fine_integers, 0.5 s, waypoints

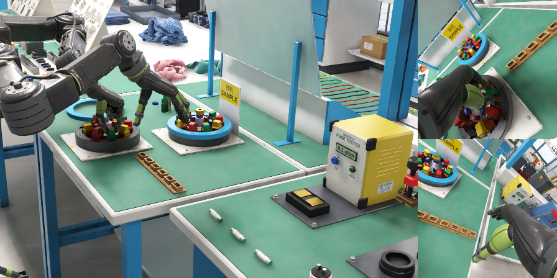R 382 -402 192, 1 1 -100, 99 -16 0, 96, tips 15 -12 123, 21 106 124, 4 106 125, -13 107 122, -28 104 102. L 365 -122 71, 0 -2 -100, -98 19 -1, 4, tips 16 -33 125, 16 -58 126, 7 -45 63, -10 -43 56, -22 -42 51. Base. Camera -258 -1698 733, 48 79 -38, 86 -51 3
38181,-40166,19160,-23882,-20396,-117,9600,1496,-1195,12309,2111,10564,12424,395,10618,12530,-1254,10668,12163,-2815,10436,10223,36488,-12152,7079,19906,-24156,288,399,1556,-3263,12458,1567,-5842,12592,679,-4482,6317,-994,-4277,5573,-2180,-4158,5093,0,0,0

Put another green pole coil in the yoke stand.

38156,-40174,19167,-23884,-20401,-118,9600,1493,-1193,12310,2112,10562,12425,394,10616,12531,-1256,10666,12164,-2816,10434,10224,36388,-12144,7746,19920,-24148,277,530,1554,-3042,12450,1561,-6075,12598,674,-4425,6330,-1004,-4298,5536,-2105,-4089,5099,2,-15,-1
